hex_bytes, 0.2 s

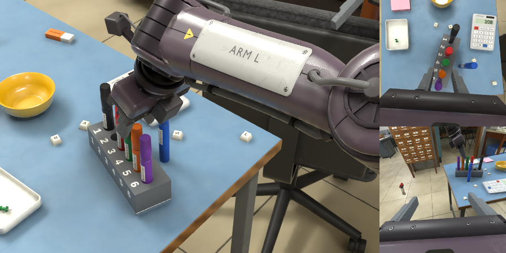R 297 547 831, -67 38 -64, -68 4 73, 110. L -72 602 675, -29 91 30, 73 0 68, 38. Camera 752, 1 67 74, 100 -1 0

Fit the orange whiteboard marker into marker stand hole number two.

7FB8008068008008000007AE8038B5800800800A84
